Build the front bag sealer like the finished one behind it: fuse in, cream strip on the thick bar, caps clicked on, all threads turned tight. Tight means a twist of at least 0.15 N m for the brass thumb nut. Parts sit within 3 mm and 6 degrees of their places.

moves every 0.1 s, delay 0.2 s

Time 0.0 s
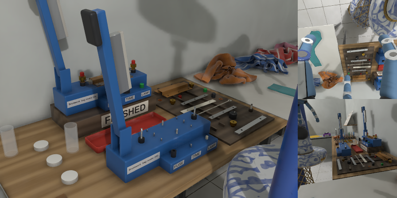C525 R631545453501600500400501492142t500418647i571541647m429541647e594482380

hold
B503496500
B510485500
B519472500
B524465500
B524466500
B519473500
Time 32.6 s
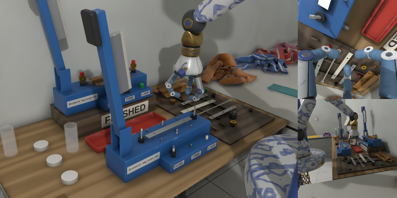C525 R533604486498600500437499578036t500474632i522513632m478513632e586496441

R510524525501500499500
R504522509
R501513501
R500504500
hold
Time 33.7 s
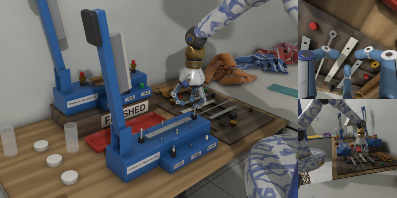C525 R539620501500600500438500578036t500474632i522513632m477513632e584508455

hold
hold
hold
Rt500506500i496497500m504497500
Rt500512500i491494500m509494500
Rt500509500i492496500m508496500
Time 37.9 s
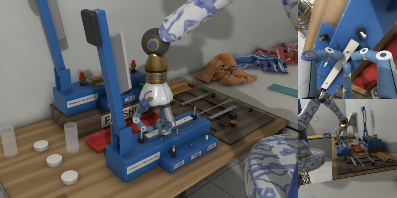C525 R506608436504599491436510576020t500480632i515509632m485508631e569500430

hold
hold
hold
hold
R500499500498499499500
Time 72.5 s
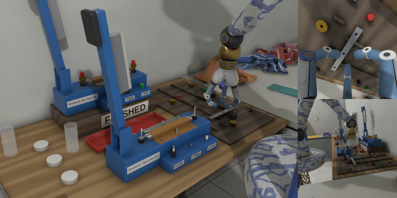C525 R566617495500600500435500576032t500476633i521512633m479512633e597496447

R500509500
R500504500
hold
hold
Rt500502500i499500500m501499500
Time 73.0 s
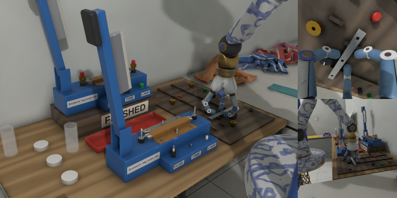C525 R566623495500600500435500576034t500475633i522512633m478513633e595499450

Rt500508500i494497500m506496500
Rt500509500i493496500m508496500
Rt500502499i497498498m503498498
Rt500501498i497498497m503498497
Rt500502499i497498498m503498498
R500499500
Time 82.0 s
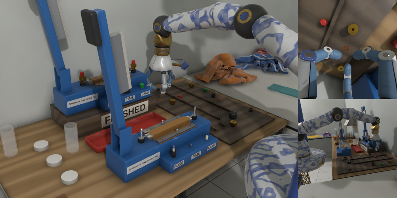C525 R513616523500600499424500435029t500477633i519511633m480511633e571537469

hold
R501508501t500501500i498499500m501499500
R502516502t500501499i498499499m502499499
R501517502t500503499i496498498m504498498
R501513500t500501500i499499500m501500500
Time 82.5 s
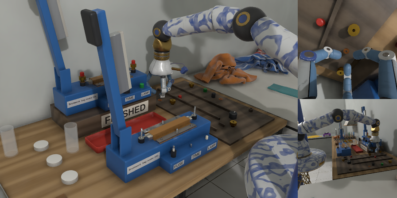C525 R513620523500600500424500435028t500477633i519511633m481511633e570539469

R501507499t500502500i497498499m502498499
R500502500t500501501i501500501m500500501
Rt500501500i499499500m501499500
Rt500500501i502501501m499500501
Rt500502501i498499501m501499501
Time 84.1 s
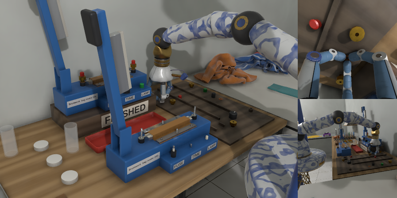C525 R513626523500600500424500435010t500487633i510506633m488507633e570542470

hold
hold
R501496500
R501491500
R500481500
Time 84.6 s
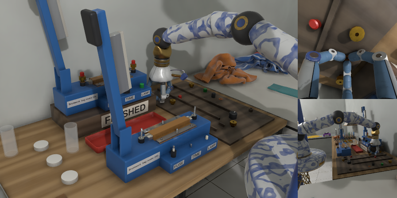C525 R513625523500600500424500435010t500486632i510506633m488506633e570542470

R499470500
R499459496
R499450491499500501500
R497449481
R494455470499500501500
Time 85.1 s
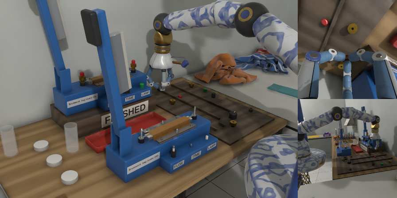C525 R513609522500600500424500435010t500486632i510506633m488506633e571535468

R491464458498500501500
R491476450498500501500
R489488446498500502500
R489495443498500502500
R489500442498500501500
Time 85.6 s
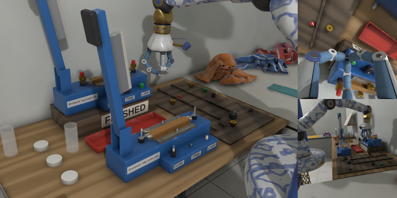C525 R509590501497600498424497435010t500486632i510506633m488506633e576516458

R489503442498500501500
R489504442497500502500
R489503443
R489503444498500501500
R489503443498500502500
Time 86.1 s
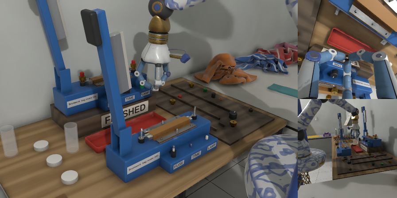C525 R503591469494600496424492435010t500486632i510506633m488506633e579503446

R489503444
R490503445498500501500
R490503448
R491503455499500501500
R494508470
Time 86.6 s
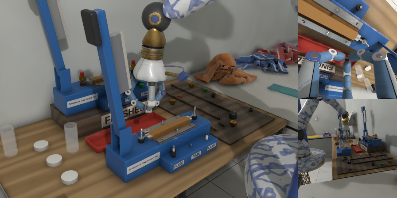C525 R498593437492599493425489435010t500486632i510506633m488506633e577497435

R497511483
R499507494
hold
hold
R500500500
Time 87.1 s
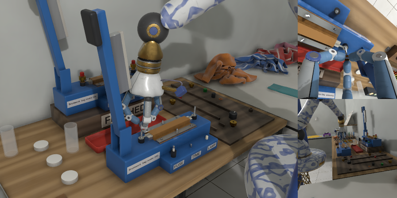C525 R496597425491599493425488435010t500486632i510506633m488506633e573497430

hold
R501502500
R501504500
R501505500
R500505500
R500505500500500499500
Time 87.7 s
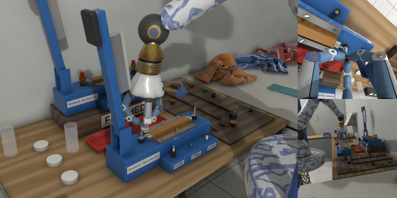C525 R496598425491599492425488435010t500486632i510506633m488506633e573497431

R500506500501500499500
R500506500501500499500
R500505500501500499500
R500505500501500498500t500502499i495497496m505498496
R500505500501500498500
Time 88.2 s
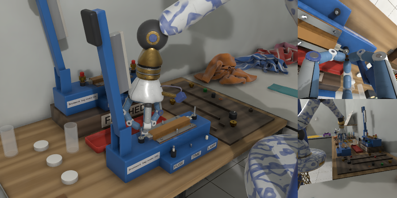C525 R496601425492599493425490435010t500486632i510506633m488506633e571499431

R500505500502500499500
R501505500502500499500
R501506500501500498500
R500506500501500498500
R500505500502500498500
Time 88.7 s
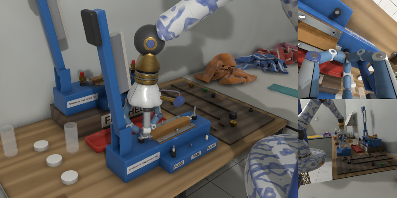C525 R496604425495600496424493435010t500486632i510505632m488506632e569500430

R500505500
R500505500501500499500
R500504500501500499500
hold
hold
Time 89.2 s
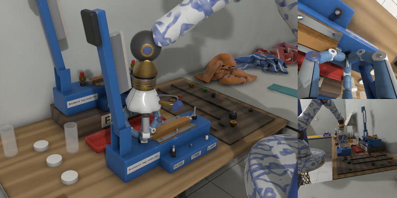C525 R496607425498600498424497435010t500486632i510506632m488506632e566502430

Ri496498497m503498498
Rt500501500i499499499m501499499
Rt500499500i501500500m499500500
Rt500498500i502501500m499501500
Rt500497500i502501500m498501500
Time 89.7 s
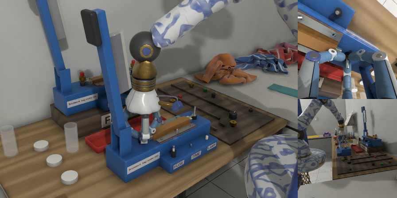C525 R496607426498600499424498435010t500486632i510506632m488507632e566502430

Rt500496501i503502500m497502500
Rt500494501i506503500m496503500
Rt500493501i505503500
Rt500493502m498502501
hold
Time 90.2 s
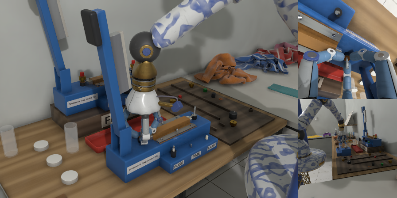C525 R496607425498600499424498435017t500483631i514508632m485508632e565502430

hold
R500500500t500497502
R500499500t500497503
R501494500499500501500t500498503
R501488501497500503500t500499502
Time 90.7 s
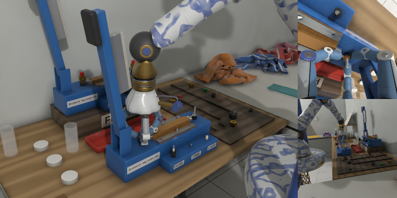C525 R496607425498600499424498435024t500478632i517510632m483510633e565502430

R501483501495500505500t500503499
R500478501495500506500
R501472501497500504500
R505470506t500502499
R516477520500498500500
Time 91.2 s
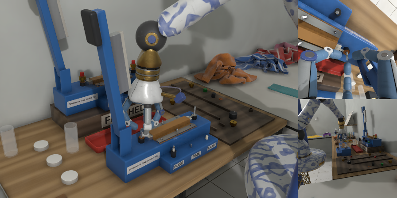C525 R496600426492599493425489435024t500478633i517510632m483510633e572498431

R527488535500496499500
R534500543501495499500
R536509546501494499500
R537512546501493499500
R537512546502493499500
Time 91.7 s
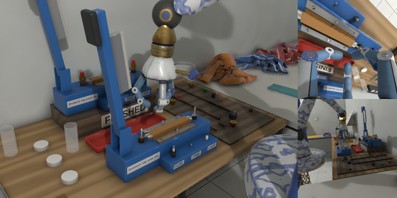C525 R506591439491599493428489431023t500480632i517510632m483510633e584493432

R537512546502493499500
R537512547502492499500
R536512547502492499500
R536512545502492499500
R536512546503492499500
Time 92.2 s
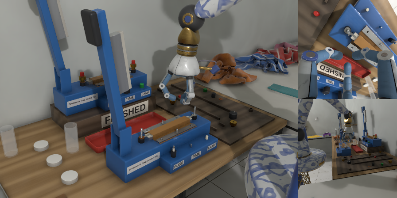C525 R526598466494600494438491422023t500480632i517510632m483510633e594494440

R536512545503492498500
R536512545502492498500
R536513546502492499500
R536512546502492499500
R536512546502493498500
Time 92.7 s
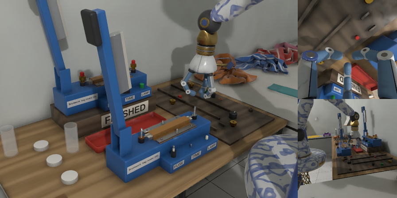C525 R546604492497600496452495413023t500480632i517510632m483510633e602499451

R536512546502494498500
R536512545502494499500
R534511542502495499500
R528511537502497499500
R517514523
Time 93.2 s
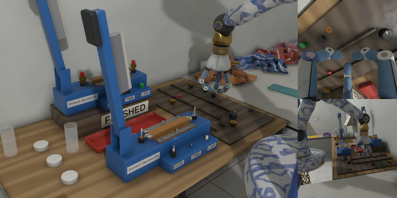C525 R566611518499600498464498407023t500480632i517510632m483510633e610509464

R508515510501499500500
R502509503
R500503501
hold
hold
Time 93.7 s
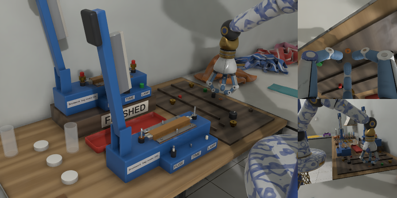C525 R575618530500600499467499405023t500480632i517510632m483510633e613517470

hold
R500501499
R500508498
R500515498
R500517499
R500514499
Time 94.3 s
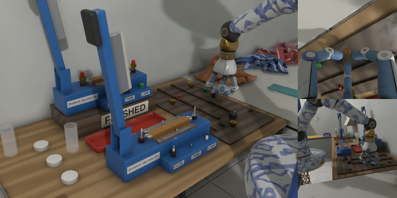C525 R575620529500600500467500406023t500480632i517510632m483510633e613517470

R500508500
hold
Rm499500500
hold
Rt500502500i498499500m502498500
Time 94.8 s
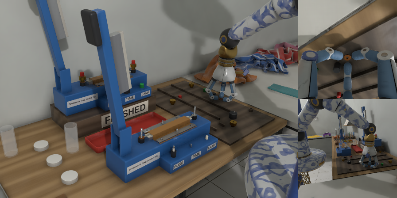C525 R575626529500600500467500406023t500481632i517510632m483510632e612520472

Rt500504500i496498500m504497500
hold
R500501500t500504500i496498500m504498500
Rt500504500i496498500m504498500
Ri496498500m504498500
Rt500503501i496498501m504498501
Rt500500499i499499499m501499499
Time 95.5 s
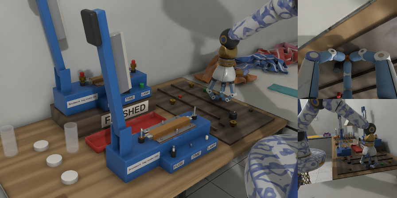C525 R575626529500600500467500406011t500486632i512507632m488507632e612520472

Rt500502498i496498497m504498497
R500501500i496498496m504497496
Rm504498497
hold
hold
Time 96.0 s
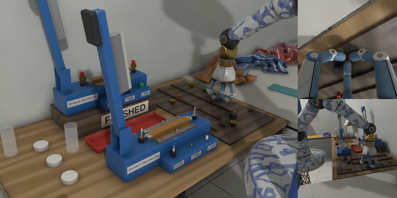C525 R575626529500600500467500406010t500487632i511506632m489506633e612520472

R500496500
R500491499
R499482497
R495475492
R486475476
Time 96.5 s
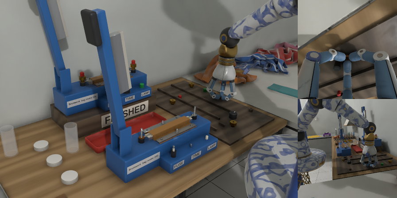C525 R575624529500600500467500406010t500487632i511506632m489506632e612519471

R476480460
R471482452
R471482451
R470482449
R471483450
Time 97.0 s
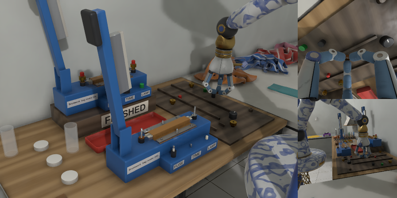C525 R566612513500600501467500406010t500487632i511506632m489506632e610506461

R471483450
R471483451
R470482450
R470482450
R472484454
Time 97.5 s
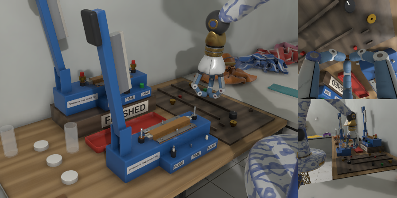C525 R550603485500600501467501406010t500487632i511506632m489506632e604494445

R475486459499501500500
R482495470
R490504484499500500500
R496505494
R499502498
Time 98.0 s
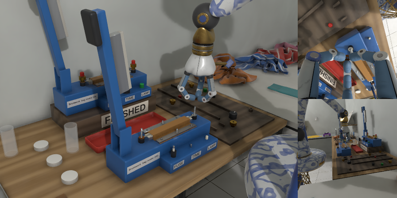C525 R537595462500600501466501406010t500487632i511506632m489506632e599489433

hold
hold
hold
R501502500
R501504499
R501505499
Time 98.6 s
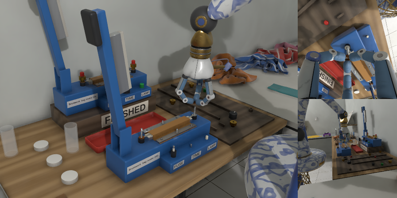C525 R536597460500600500467500406010t500487632i511506632m489506632e598489433

R501505499
R501505500
R501506500
R500506500
R500505500
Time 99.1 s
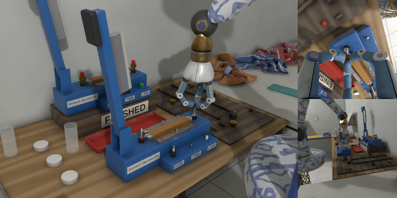C525 R536599460500600500467500406010t500487632i511506632m489506632e597490434

R500505500
R500505500
R500505500
R501506500
R501506500
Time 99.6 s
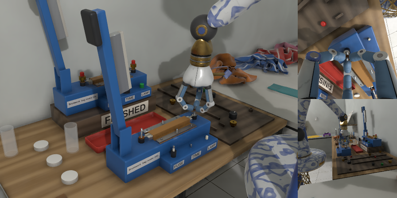C525 R536603460500600500467500406010t500487632i511506632m489506632e596491436

R500505500
R500505500t500503498i497498498
R500505500
R500505500
R500504500
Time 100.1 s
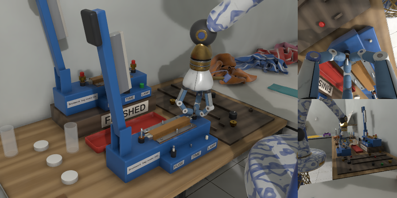C525 R536606460500600500467500406010t500487632i511507632m489506632e595492438

hold
hold
Rt500502499i498498499m503498498
Rt500501499i499499499m501499499
Rt500499500i501500500m499500500
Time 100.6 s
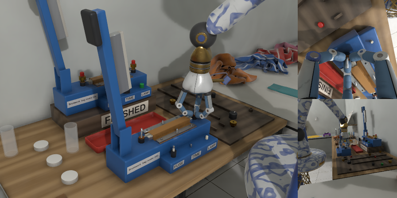C525 R536607460500600500467500406010t500487632i511507632m489507632e595492439

Rt500498500i501501500m499501500
Rt500497500i502502500m498501500
Rt500497500i503502500m497502500
Rt500495500i505503500m494503500
Rm494503501
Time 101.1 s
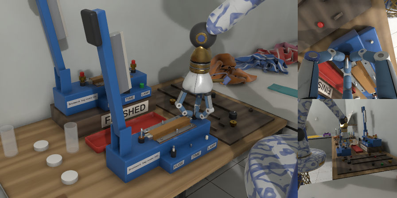C525 R536608460500600500467500406013t500484632i513508632m488507632e595492439

Rt500497501m496502501
hold
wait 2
R500498500
R501490503m498501502
R504483508m499501501
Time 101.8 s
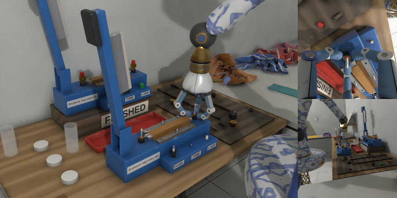C525 R536607460500600500467500406024t500480633i517510632m483510632e595492439

R510488521
R515496534m501500500
R517500538
R517501535m501499499
R513501527
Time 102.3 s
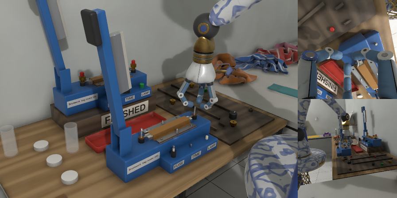C525 R540602469500600500467500406025t500480633i517510632m482511633e599492439

R508501518
R504501509
R502500503
hold
hold
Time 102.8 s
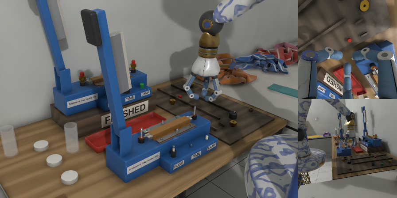C525 R546603482500600500467500406024t500480633i517510632m483510632e602495445

Ri501500501m499500501
Rt500493506i507504507m493504507
Rt500477513i523513515m477513515
Rt500458515i538522515m462522515
Rt500452508i544525507m456526507
Rt500465501i533519499m468519499
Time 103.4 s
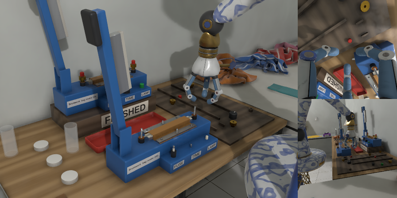C525 R546603482500600500467500406056t500464643i531518644m468518644e602494445

Rt500479497
Rt500491498
hold
hold
R502500504t500506500i497498500m502499500
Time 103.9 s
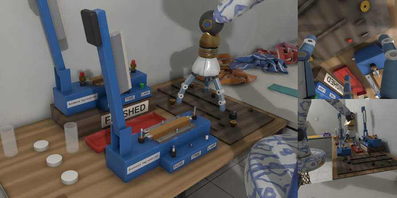C525 R546603482500600500467500406142t500418647i571541647m430540647e602494445

R504500509t500512500i492496500m507496500
R506501513t500511500i489494500m510494500
R507502516t500509500i490494500m510495500
R508503519t500506500i490494500m509495500
R510503522t500505500i490494500m509495500
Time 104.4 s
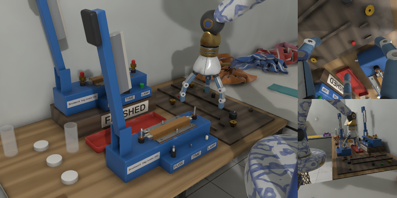C525 R548603487500600500467500406125t500430647i561536647m438536647e602495447

R511503524t500505500i490494500m509494500
R512503525t500506500i490494500m509494500
R512503525t500507500i490494500m510494500
R511503526t500508500i490494500m510495500
R511503526t500508500i490494500m510495500
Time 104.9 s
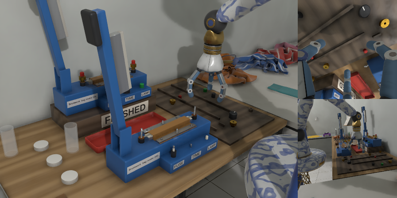C525 R554605500500600500467500406097t500439647i546527647m452527647e605500453

R512504526t500508500i490494500m510494500
R512503526t500508500i489494500m510494500
R512503525t500509500i489494500m511494500
R512503525t500511500i489494500m511494500
R511503526t500512500i490494500m511493500
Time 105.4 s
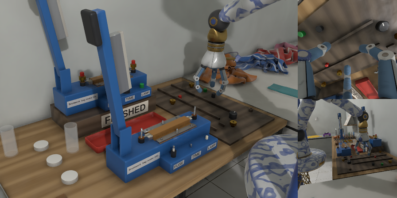C525 R560607514500600499467499406065t500452647i531518647m467519647e607506460

R511504525t500513499i495497499m505497499
R511504524t500514499i496497499m505497499
R510503522t500513500i498499500m504498500
R508503519t500502499i495497499m506497499
R506505514t500501500i499500500m501499500
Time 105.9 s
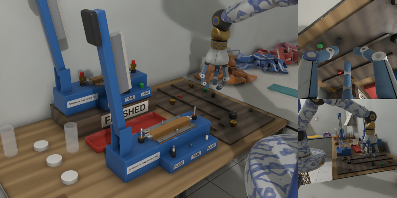C525 R566609528500600499467499406035t500472647i520512646m478512646e608513467

R504508509t500502500m501499500
R502509504t500507498i496498498m504498498
R501507501t500502500i501500500m499500500
R500504500t500501500i499499500m501499500
Rt500503499i496497498m504497498
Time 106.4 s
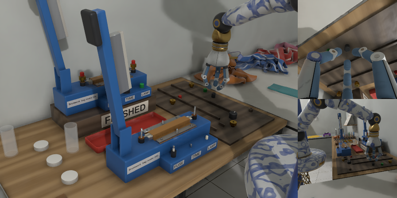C525 R568613534500600500467500406024t500478646i517510645m483510645e609519471

Rt500501500i500500501m501500500
Rt500499501i503502501m498502501
R500501500t500498501
R500508499
R500516499
